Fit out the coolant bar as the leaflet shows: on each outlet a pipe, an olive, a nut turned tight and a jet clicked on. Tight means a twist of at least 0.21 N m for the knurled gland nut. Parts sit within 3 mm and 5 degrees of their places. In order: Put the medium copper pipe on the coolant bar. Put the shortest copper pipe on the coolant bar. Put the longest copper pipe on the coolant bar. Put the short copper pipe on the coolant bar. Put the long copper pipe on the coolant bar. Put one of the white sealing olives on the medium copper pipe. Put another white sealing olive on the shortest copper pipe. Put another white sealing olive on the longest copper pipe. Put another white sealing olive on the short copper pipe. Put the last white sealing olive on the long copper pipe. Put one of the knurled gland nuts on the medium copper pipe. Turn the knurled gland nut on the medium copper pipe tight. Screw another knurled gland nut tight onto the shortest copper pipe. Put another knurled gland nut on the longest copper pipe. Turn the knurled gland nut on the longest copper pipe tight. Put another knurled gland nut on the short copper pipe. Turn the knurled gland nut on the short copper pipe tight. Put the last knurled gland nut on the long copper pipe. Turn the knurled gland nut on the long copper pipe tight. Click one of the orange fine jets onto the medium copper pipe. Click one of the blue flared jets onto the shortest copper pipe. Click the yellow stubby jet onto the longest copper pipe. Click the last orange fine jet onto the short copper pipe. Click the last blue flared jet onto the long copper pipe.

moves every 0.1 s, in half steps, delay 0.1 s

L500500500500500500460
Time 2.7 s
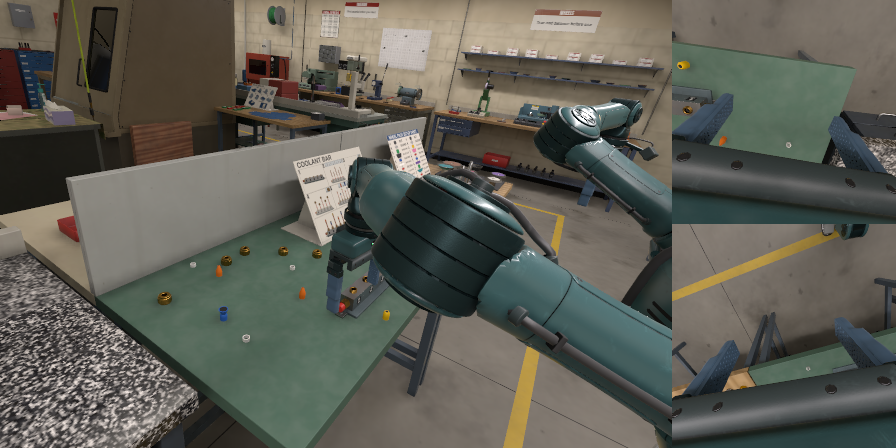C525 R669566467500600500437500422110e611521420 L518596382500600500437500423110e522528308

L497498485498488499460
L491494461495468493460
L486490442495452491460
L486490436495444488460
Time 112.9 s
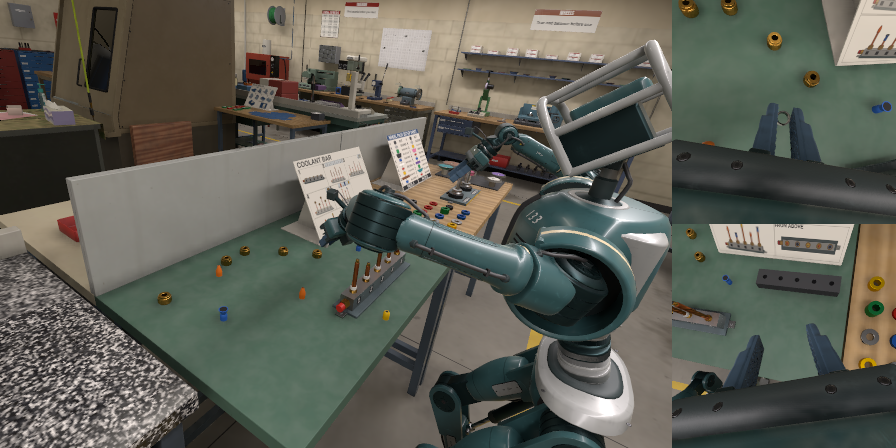C525 R609583548440579514523500597050e708569523 L505620475461577551580500560015e521554375

hold
hold
hold
L517474506
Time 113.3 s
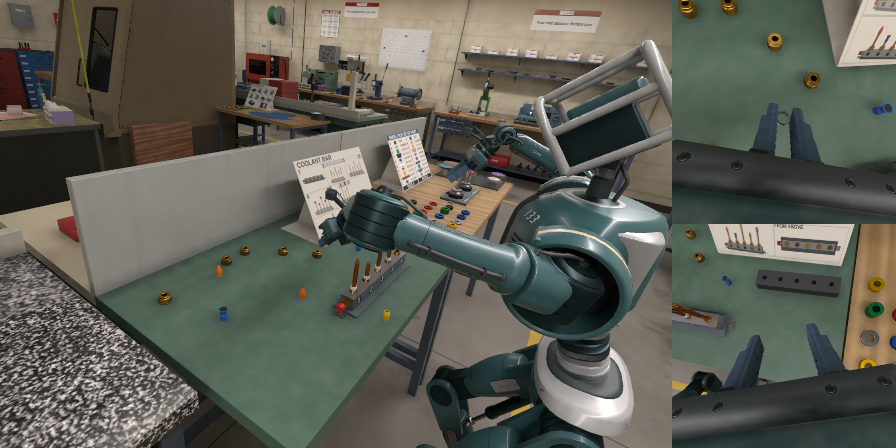C525 R608583549440579514523500597050e708569523 L505620476461577551580500560015e521554376

L537444512
L556426518
L569424522e519452523
L582432527e524452533
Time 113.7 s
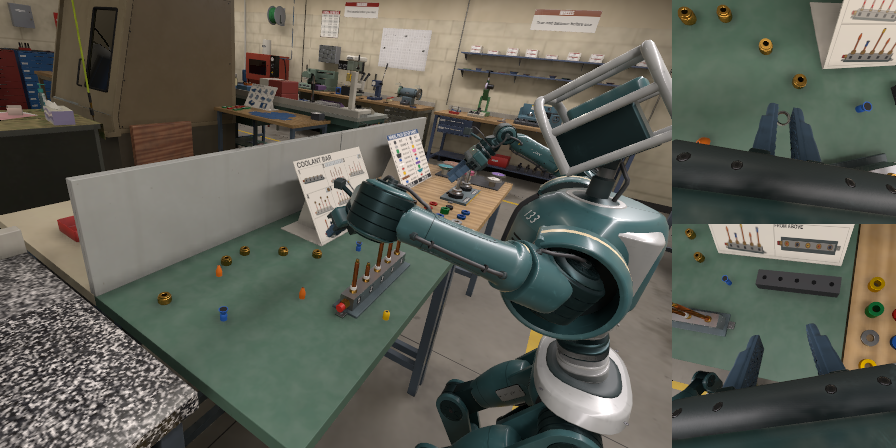C525 R608583549440579514523500597050e708569523 L512610478461577551580500560015e523550377

L591444531500502500500e526456541
L600464534
L601478535
L604494535
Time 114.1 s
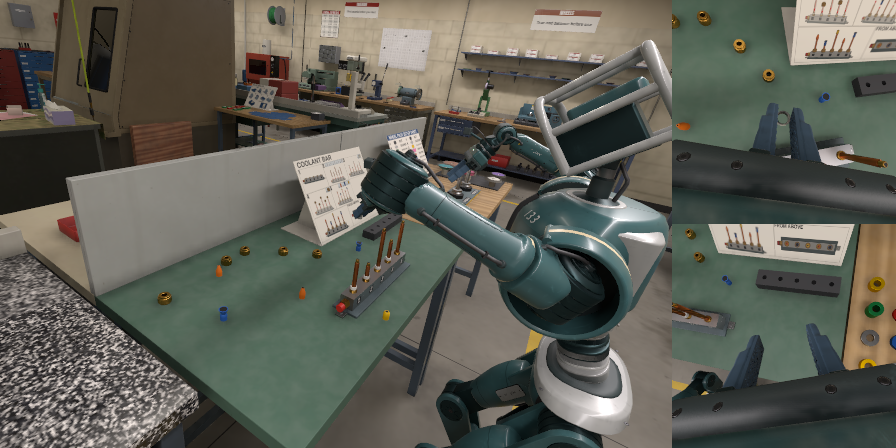C525 R608583549440579514523500597050e708569523 L530598484461576552580500560015e528540386

L606504537
L606512537e544488574
L600516534e547492571
L584518527501502499500e542498560
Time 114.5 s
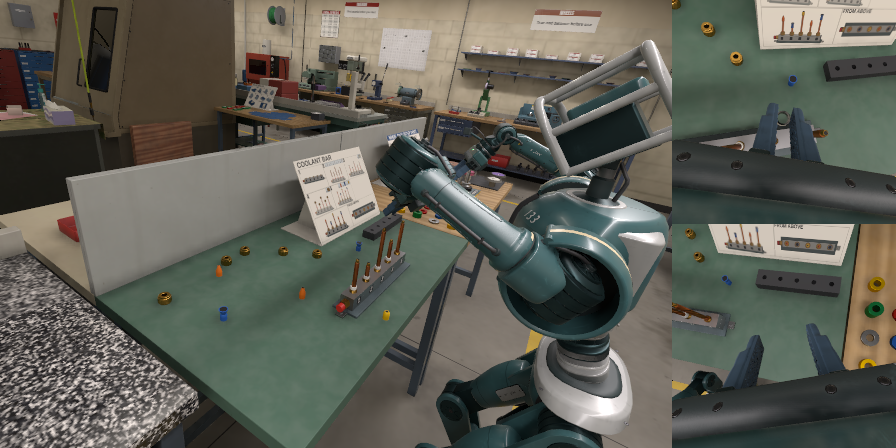C525 R608583549440579514523500597050e708569523 L552599492461577551580500560015e536537401

L565518521
L534512512
L513504504
hold
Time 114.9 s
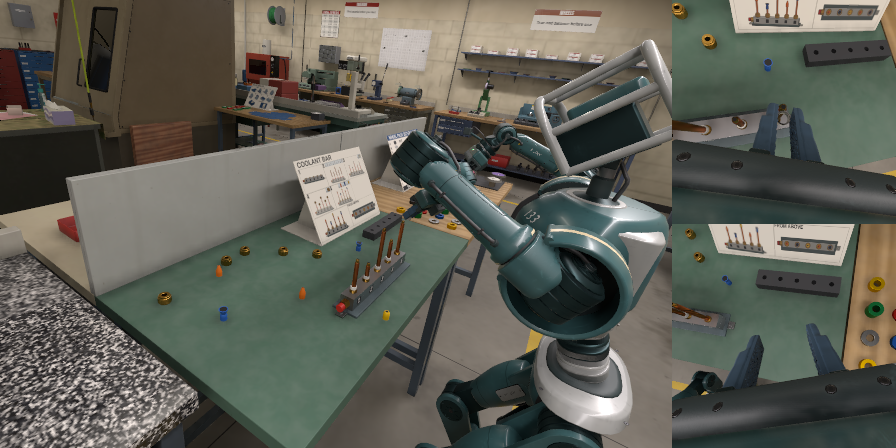C525 R608583549440579514523500597050e708568523 L566602497462577552581500559015e542537411

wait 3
L499500501
hold
L499500501
hold
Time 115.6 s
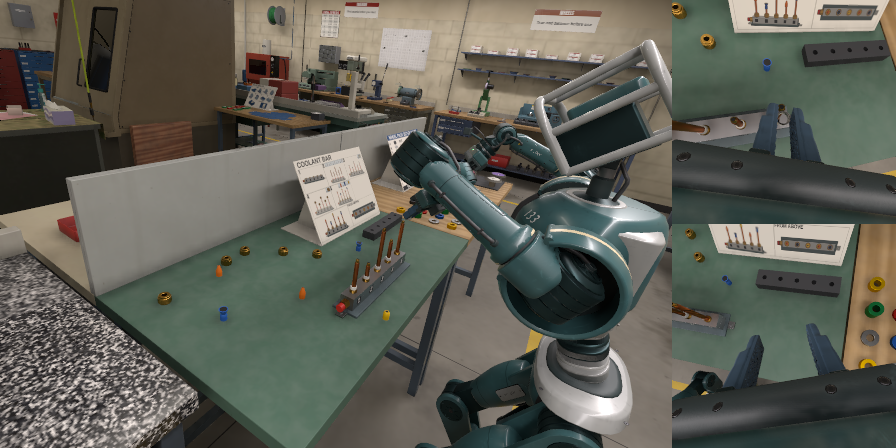C525 R608583549440579514523500597050e708568523 L566602497462577552581500559015e542538411

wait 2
L493506507
L486510514499500501500
L486510517
L490508513
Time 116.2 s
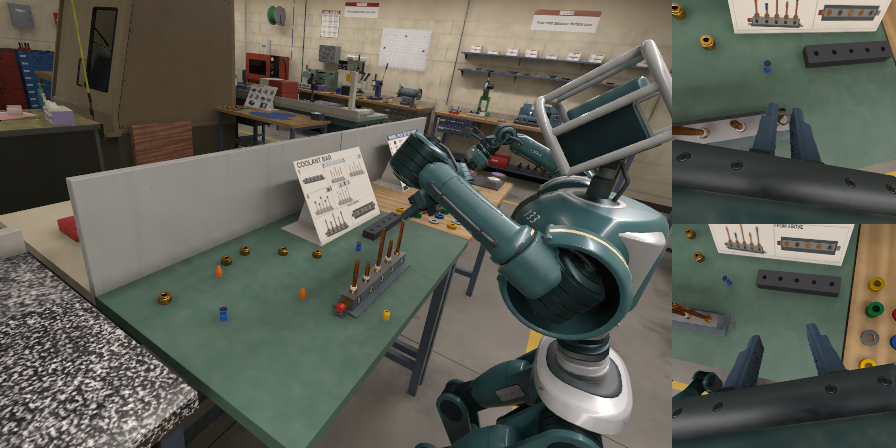C525 R608583548440579514523500597050e708568523 L565603498462577552581500559015e542539412

L496508507
L497510503
L500512500
L500516500
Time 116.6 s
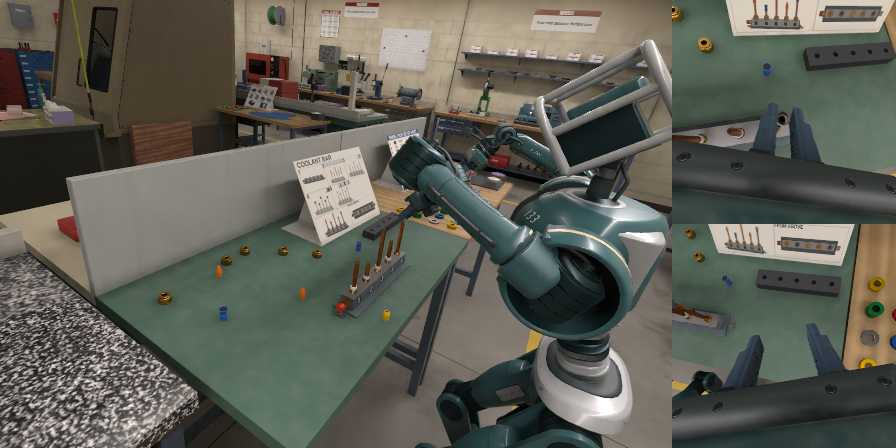C525 R608583549440579514523500597050e708568523 L563605500462577552581500559015e542540413

L500518500
L500518500
L501512499
hold
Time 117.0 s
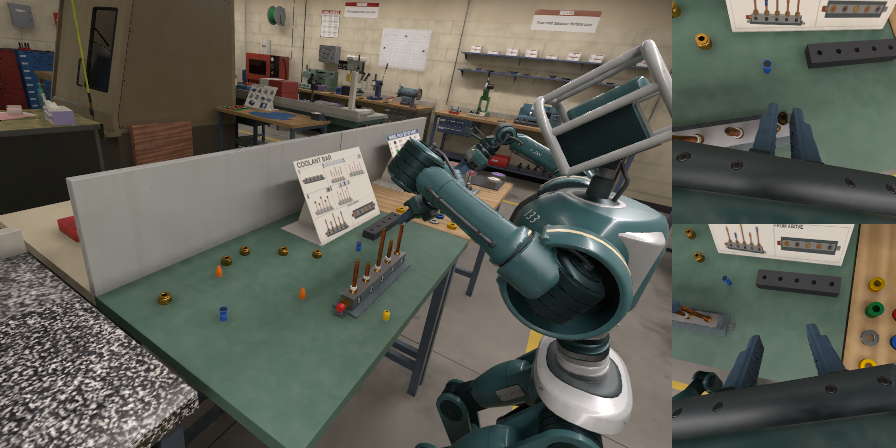C525 R608583549440579514523500597050e708568523 L563608500462577552581500559015e542542414

L500500500
hold
L500506500
L500532500
L499564501
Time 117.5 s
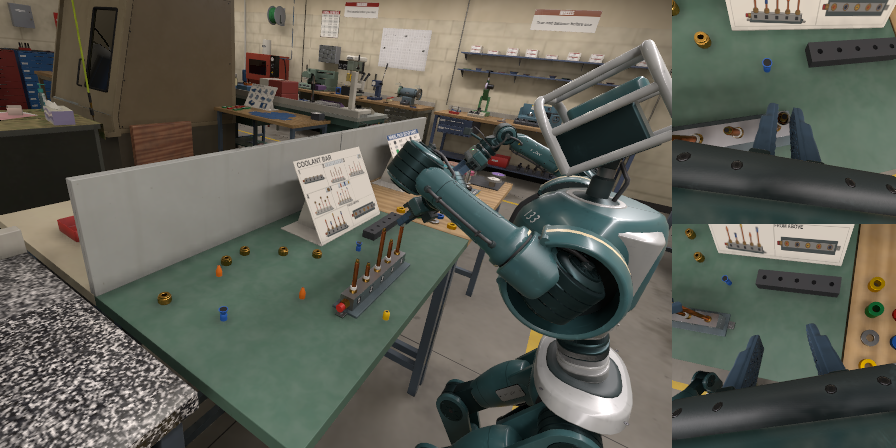C525 R608583549440579514523500597050e708568523 L563609500462577552581500559015e542542414

L499584501e501540521
L500588500
L500576500
L499556499
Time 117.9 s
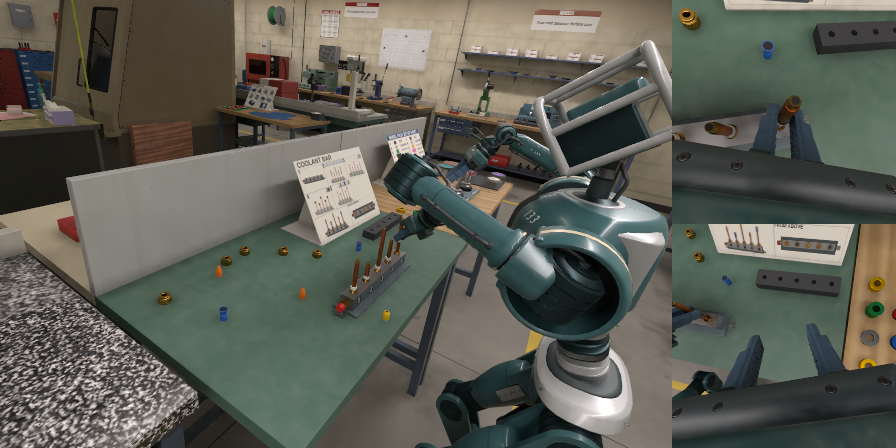C525 R608583549440579514523500597050e708569523 L563625500462577552581500559015e542550418

L499530499
hold
hold
L500506500499500499535
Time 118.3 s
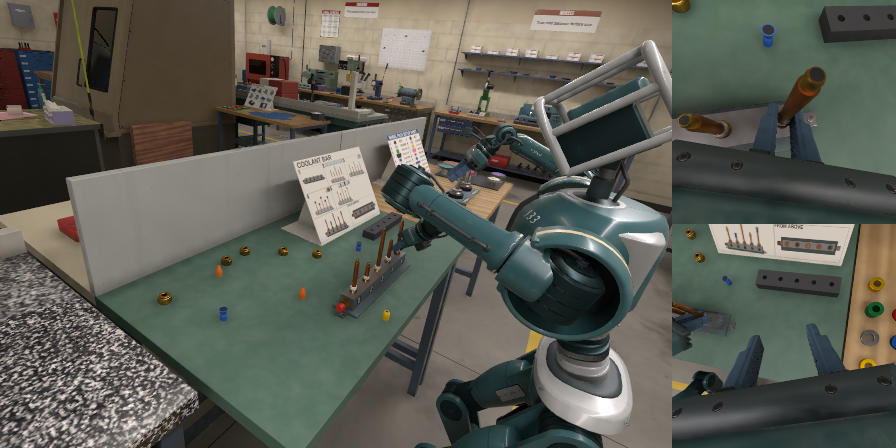C525 R608583548440579514523500597050e708569523 L563632500462576552581500559015e542555420

hold
hold
L499500501
hold
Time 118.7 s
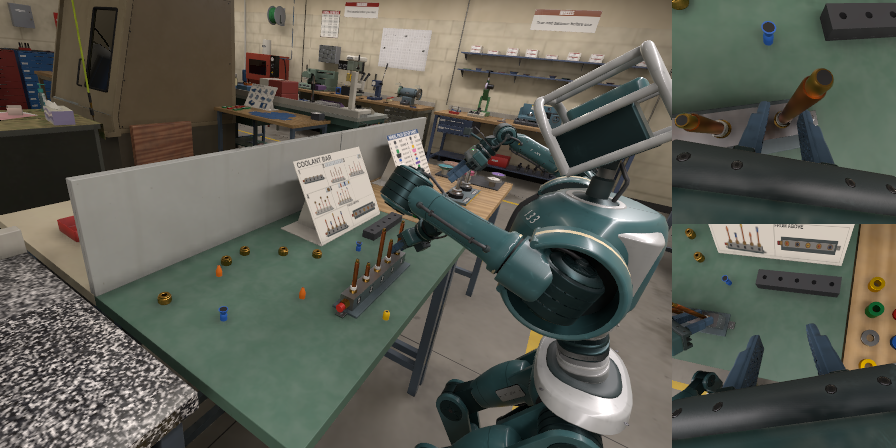C525 R608583549440579514523500597050e708569523 L563633500462577552581500559037e541556420

hold
L503494497
L512476483
L522450471
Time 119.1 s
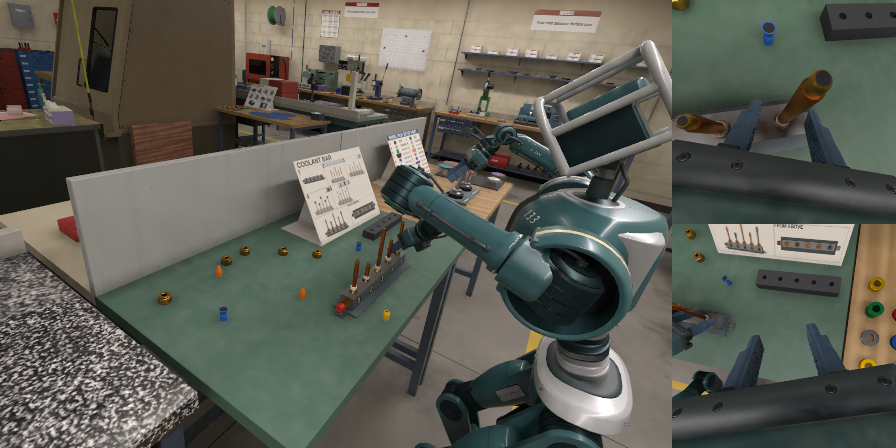C525 R608583549440579514523500597050e708569523 L564632500462577552581500559050e541555419

L522422471e502444479
L514404478499500499500e503434472
L503396489496500499500
L489396494494500497500
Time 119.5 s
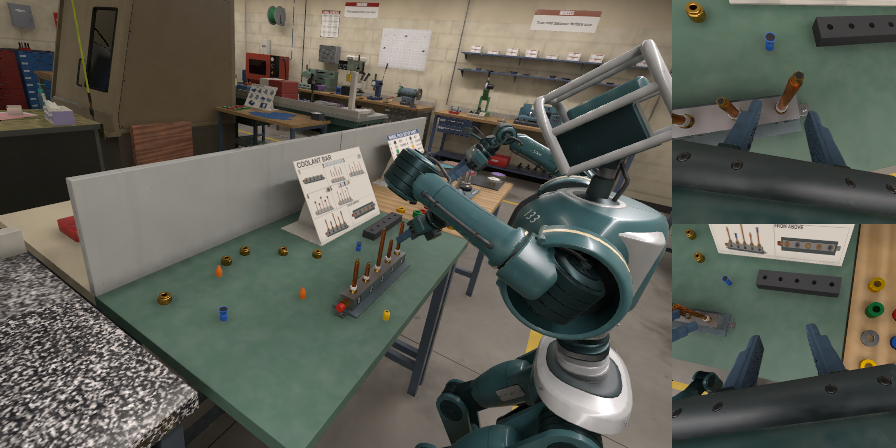C525 R608583549440579514523500597050e708568523 L567618494463577552581500559050e541545415

L466402497496500496500
L443416496496500496500
L419448495494500497500
L402482494494500497500
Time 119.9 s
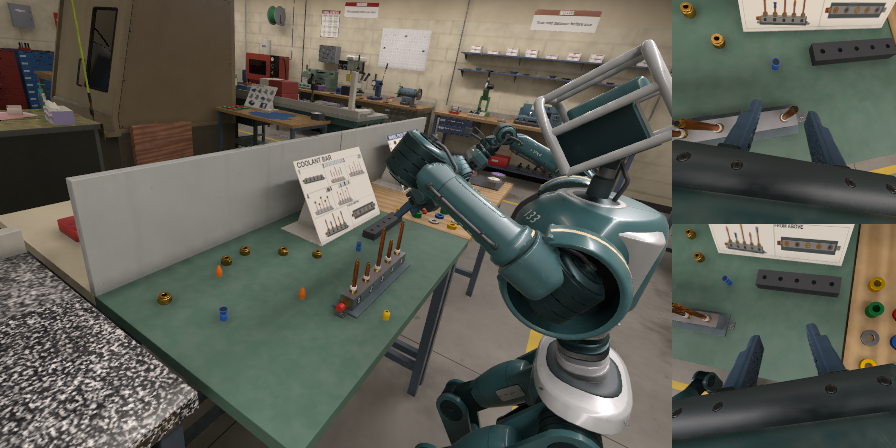C525 R608583549440579514523500597050e708568523 L561597493465580549581500559050e539536405

L395514498
L397536503497498497500
L405552509494498497500e478538488
L411562514494500497500e483540500
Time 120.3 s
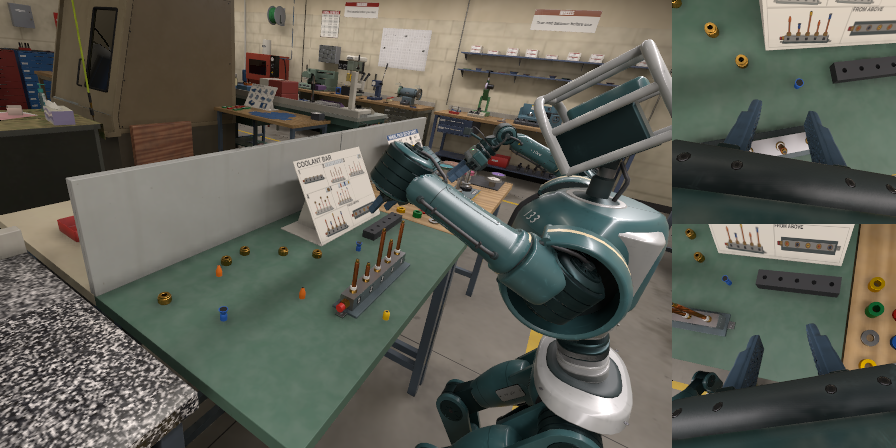C525 R608583548440579514523500597050e708568523 L540598493466582546581500559050e531542397

L418568516496500499500
L421572516497500497500
L422576517497500497500
L425578520496500499500
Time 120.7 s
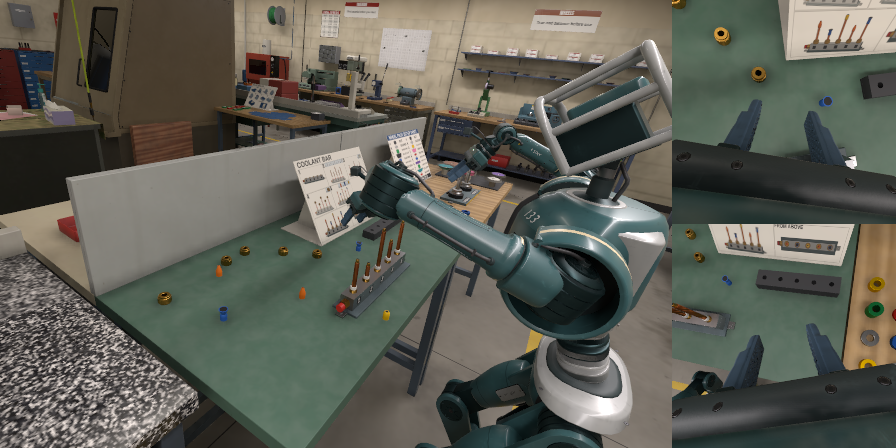C525 R608583549440579514523500597050e708568523 L522612496468584543581500559050e528551398

L430580520496500499500
L436580517497500497500
L452570513499500499500
L472558508499500499500
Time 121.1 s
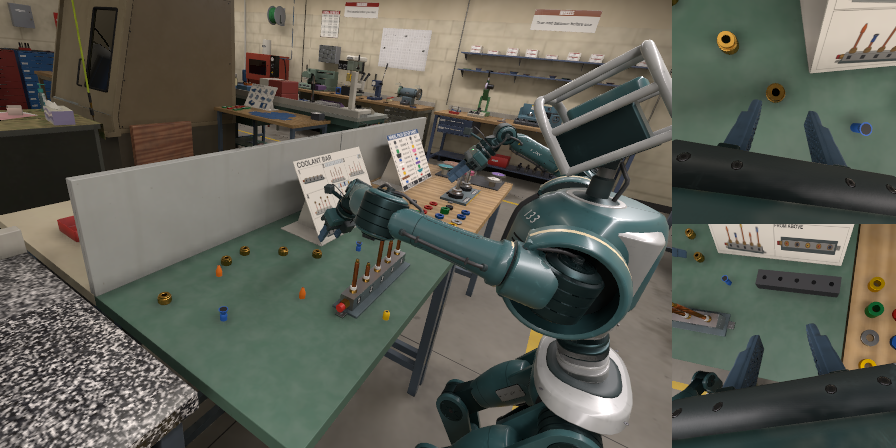C525 R608583549440579514523500597050e708568523 L507629499470586541581500559050e528564403

L489534505
L497512503
hold
hold
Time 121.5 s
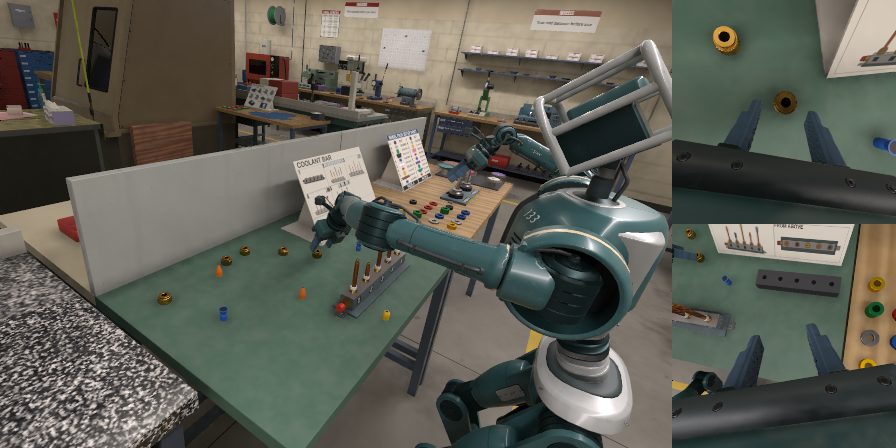C525 R608583549440579514523500597050e708568523 L503637501471587540581500559050e529570406

hold
L496518510
L490536521
L490546524
L490538518
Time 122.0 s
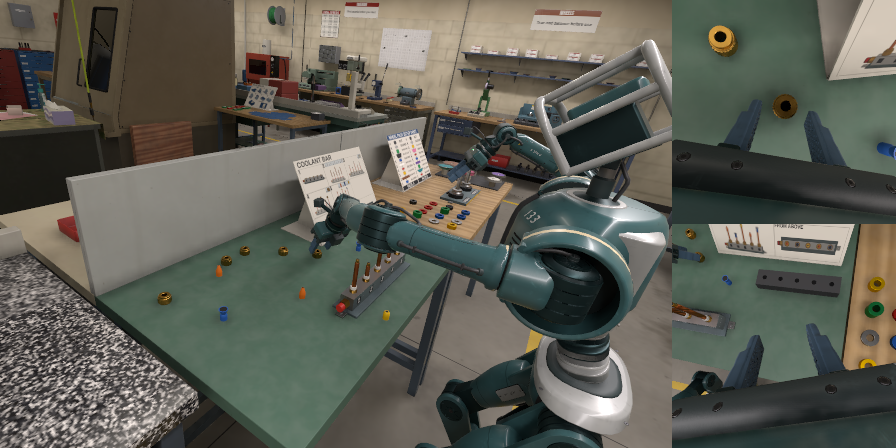C525 R608583548440579514523500597050e708568523 L502641503471587540581500559050e530573408

L494522508
L497508503
hold
hold
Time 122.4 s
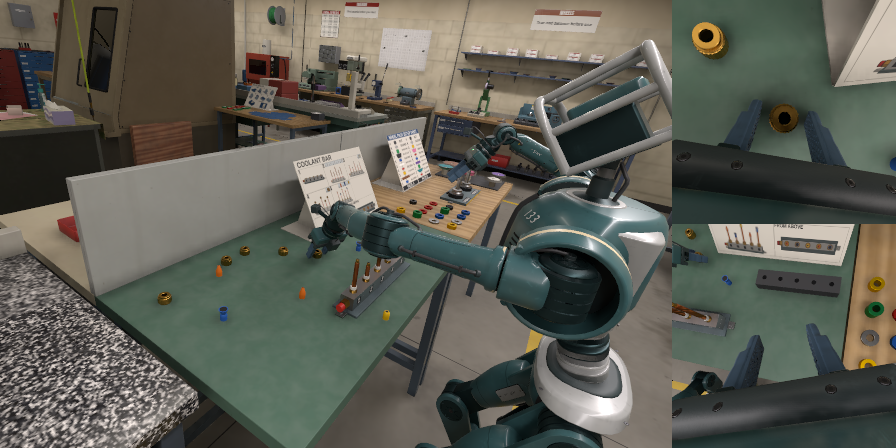C525 R608583549440579514523500597050e708568523 L500646505471587540581500559050e533578412

L500500500499500501460
L500500500499500501460
L500500500500500500460
L500500500500500500464
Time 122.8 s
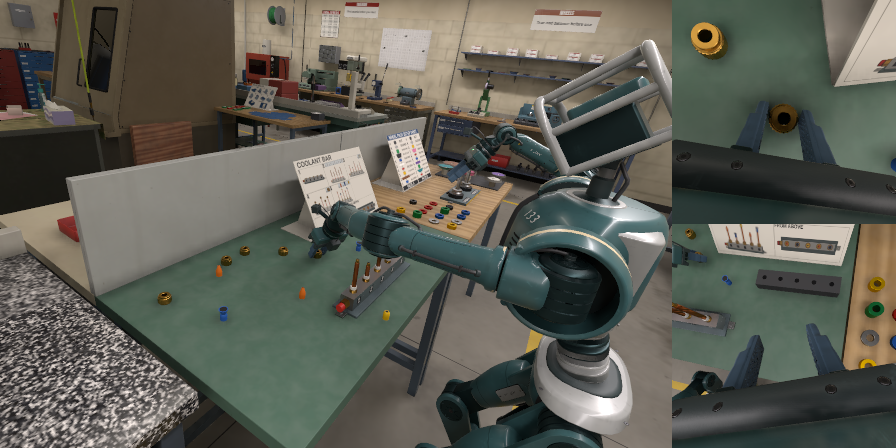C525 R608583549440579514523500597050e708568523 L500646505470587540581501559031e533578412

hold
hold
L501494499
L506470492
L510444482
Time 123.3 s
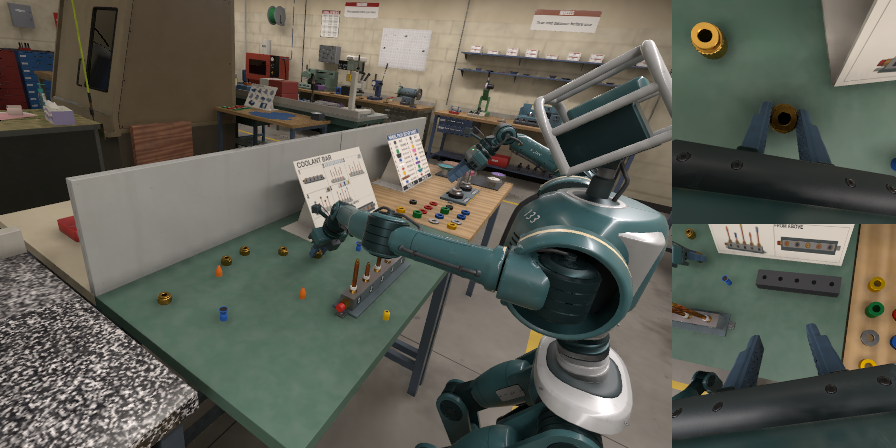C525 R608583549440579514523500597050e708568523 L501646505470587540581500559029e533578412

L522426465
L535422447501502499500
L542422437501504499500e469428427
L542426434
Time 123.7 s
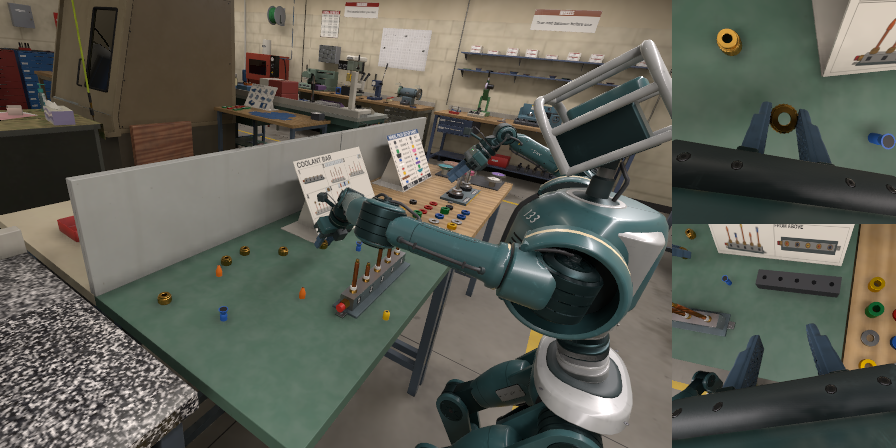C525 R608583549440579514523500597050e708568523 L505632498470586541581500559029e527566402

L543428433499504499500
L543430430
L543432427499504499500
L542438423
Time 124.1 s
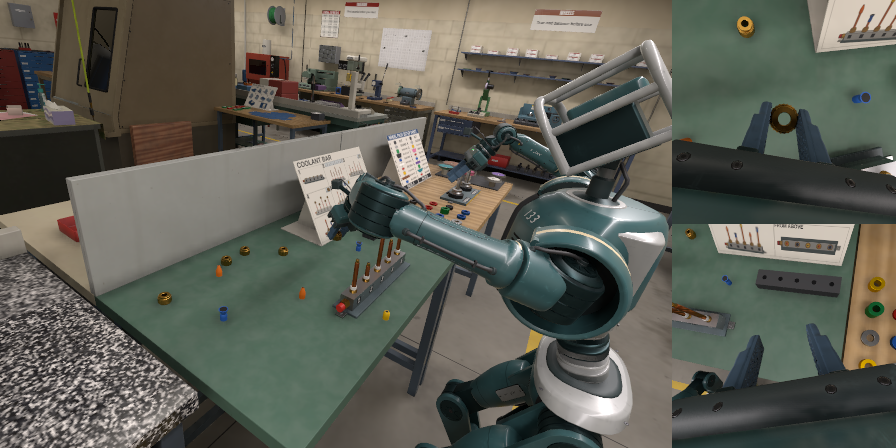C525 R608583549440579514523500597050e708569523 L514617484471586542583500556029e523554387

L541446416499504499500e498462418
L538456410e501468412
L533468404500504500500e504482407
L528482400e504496398
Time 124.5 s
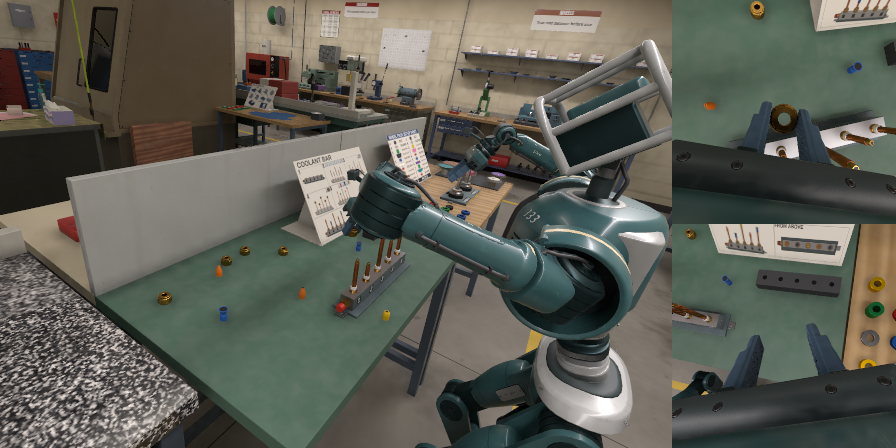C525 R608583549440579514523500597050e708568523 L523605466473586542584500554029e523546370

L524496396499502499500e509508400
L521508401499502499500e511516403
L517524422
L511530448499502499500
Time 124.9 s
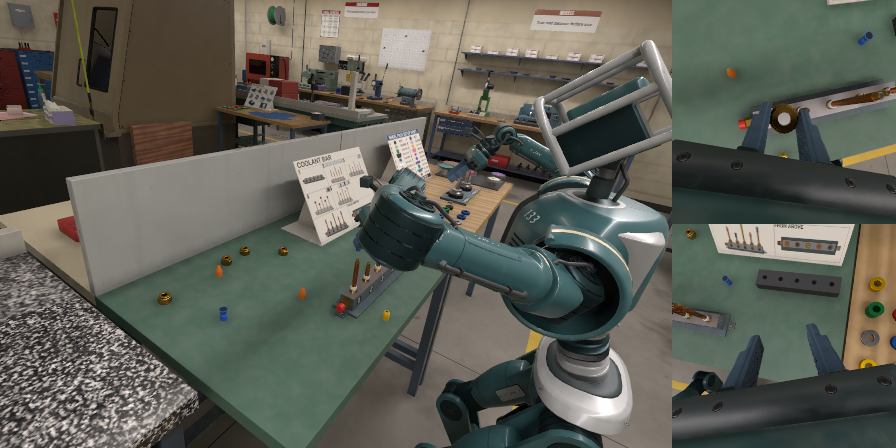C525 R608583548440579514523500597050e708569523 L528603445473586543585500553029e525547348

L506524472
hold
hold
hold
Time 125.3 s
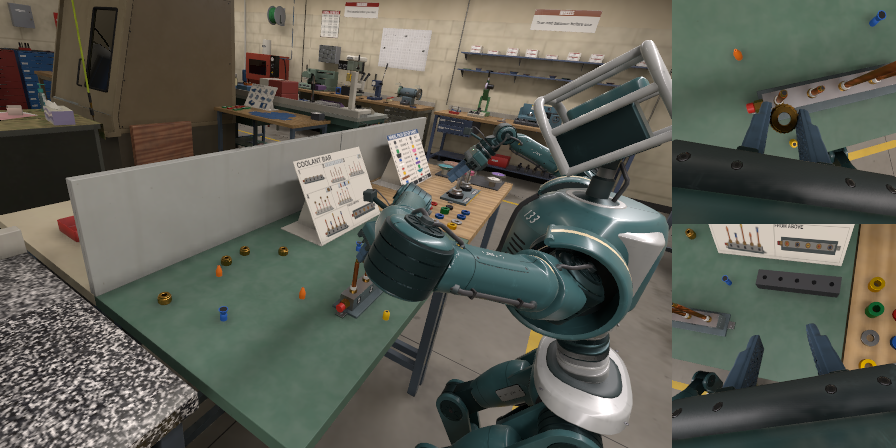C525 R608583549440579514523500597050e708569523 L530607438474587543585500552029e526550341

L491502511
L484502521
L481504527
L484506524
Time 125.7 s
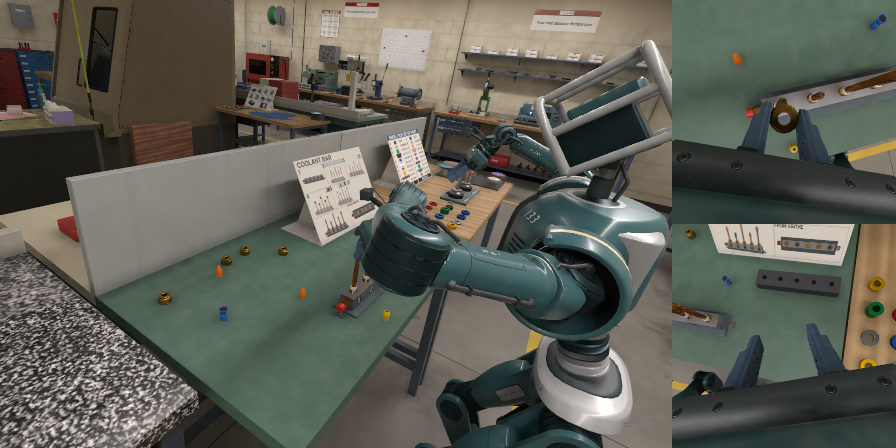C525 R608583549440579514523500597050e708569523 L528608441474587543585500552029e526550343

L486506517
L491504511
L497508506
L499512501
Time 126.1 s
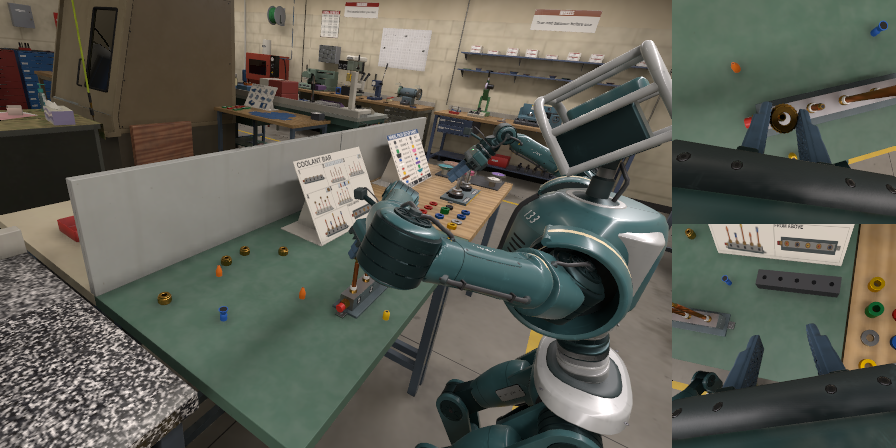C525 R608583549440579514523500597050e708569523 L525609444474587543585500552029e524550347

L499518499
L500522500
L500526500e497504503
L500526500
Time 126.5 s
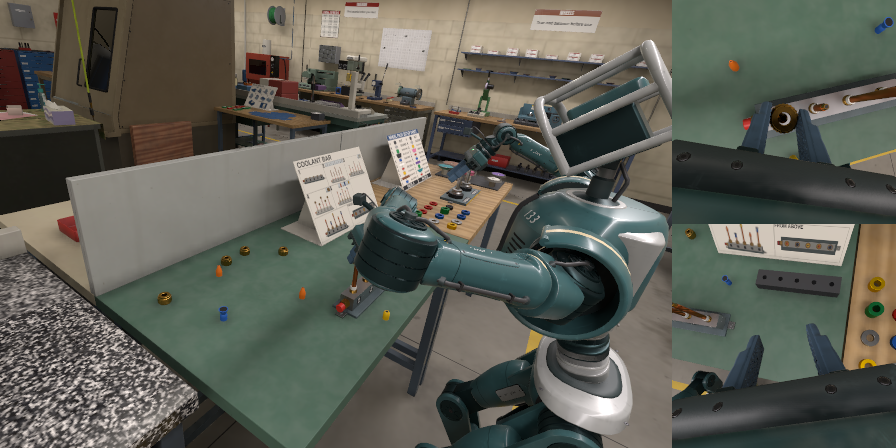C525 R608583548440579514523500597050e708569523 L525613444474587543585500552029e524552348

L500524500
L501524499
L500514500
hold
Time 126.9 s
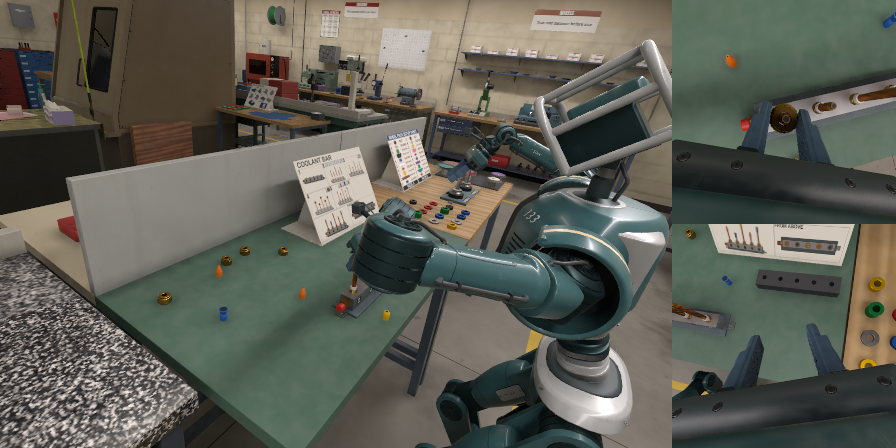C525 R608583549440579514523500597050e708568523 L525618444474587543585500552029e523554348

hold
hold
L500534500
L500566500
L500574500
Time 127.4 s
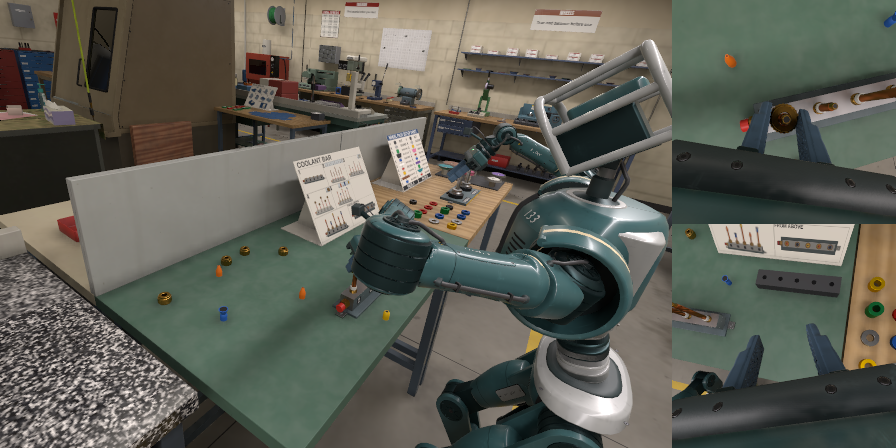C525 R608583549440579514523500597050e708568523 L525621444474587543585500552029e523555349

L499558499499504501500e494522511
L500532500500516503500e499508496
L500510500501528501500e504498487
L500504500500534500500e505500482
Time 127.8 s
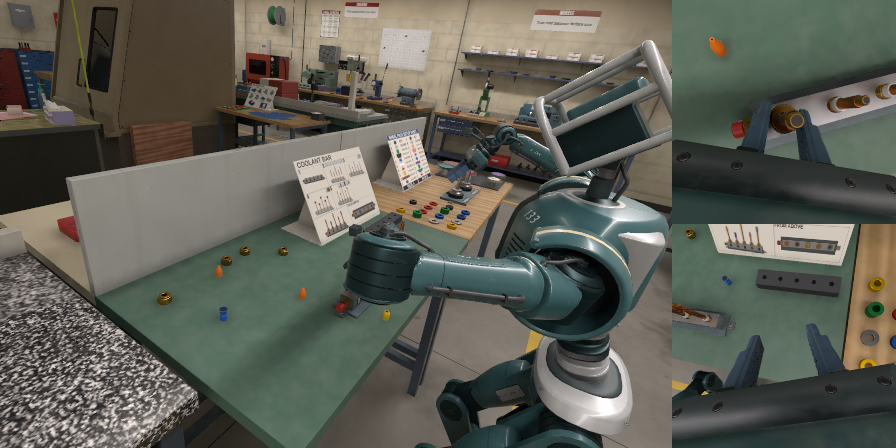C525 R608583549440579514523500597050e708569523 L525633444476587544588501548029e521560351

L500502500499532499500
L499502499500520500500
hold
hold
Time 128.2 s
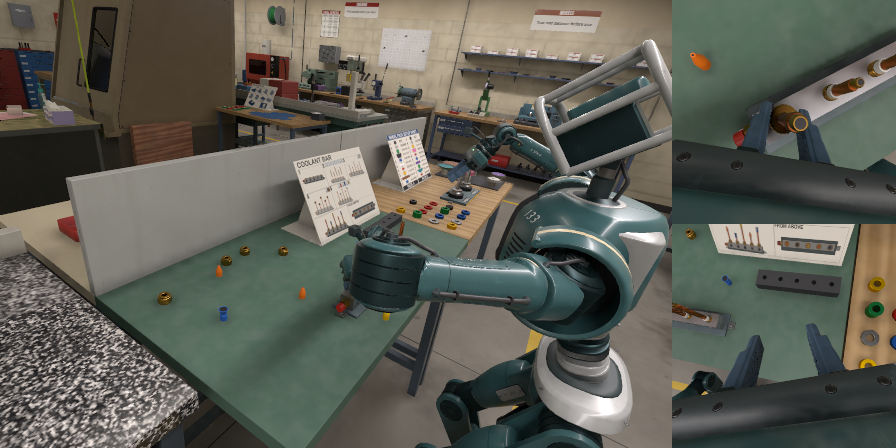C525 R608583549440579514523500597050e708568523 L526633444486586548596500528029e522560347

L497502500499500501510
L497502500499500501507
hold
hold
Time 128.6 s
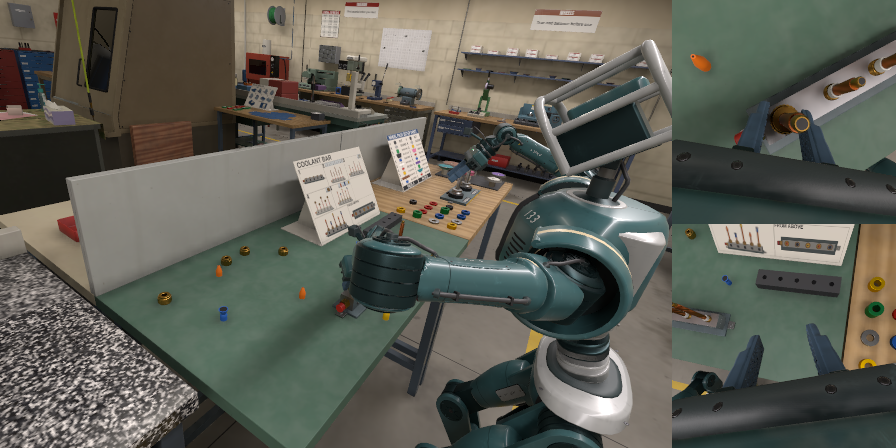C525 R608583549440579514523500597050e708568523 L525633444486586548596500528037e522560347

L500500500503500500500
L492502497513500502500
L485502490524500507500
L490502473530500510500
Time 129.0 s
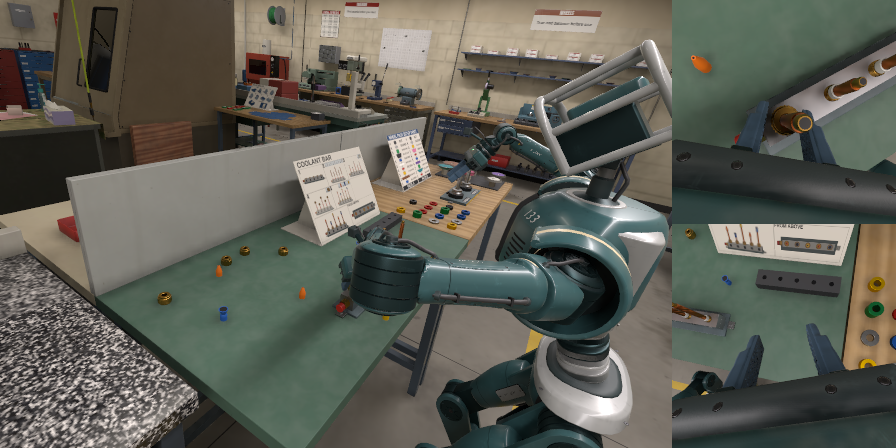C525 R608583549440579514523500597050e708568523 L525633444485584552596500528036e522562345

L499500459530498510500
L513500470518498507500
L523500500
L513500548e477498556
